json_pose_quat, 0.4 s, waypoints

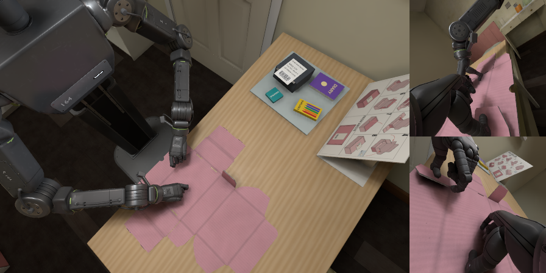R 445 -45 781, 0 1 -100, 57 82 1, 29, tips 12 11 91, 13 69 91, 5 37 62, -8 34 55, -18 33 50. L 365 44 808, 17 -26 -95, -52 80 -31, 30, tips 13 -10 91, 13 -68 91, 5 -37 62, -8 -34 56, -18 -33 50. Base. Camera 656 -3 1669, -30 21 -93, 73 67 -8
{"right": {"position": [0.445, -0.045, 0.781], "rotation": [0.000, -0.301, -0.954, -0.004], "gripper": 0.029, "thumb": [0.012, 0.011, 0.091], "index": [0.013, 0.069, 0.091], "middle": [0.005, 0.037, 0.062], "ring": [-0.008, 0.034, 0.055], "little": [-0.018, 0.033, 0.050]}, "left": {"position": [0.365, 0.044, 0.808], "rotation": [0.044, -0.281, 0.946, -0.152], "gripper": 0.030, "thumb": [0.013, -0.010, 0.091], "index": [0.013, -0.068, 0.091], "middle": [0.005, -0.037, 0.062], "ring": [-0.008, -0.034, 0.056], "little": [-0.018, -0.033, 0.050]}, "base": [0.000, 0.000, 0.000]}

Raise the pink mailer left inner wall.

{"right": {"position": [0.444, -0.045, 0.771], "rotation": [0.003, -0.302, -0.953, -0.001], "gripper": 0.032, "thumb": [0.014, 0.010, 0.092], "index": [0.012, 0.072, 0.094]}, "left": {"position": [0.364, 0.078, 0.867], "rotation": [0.031, -0.191, 0.970, -0.145], "gripper": 0.029, "thumb": [0.013, -0.011, 0.091], "ring": [-0.009, -0.034, 0.056]}}
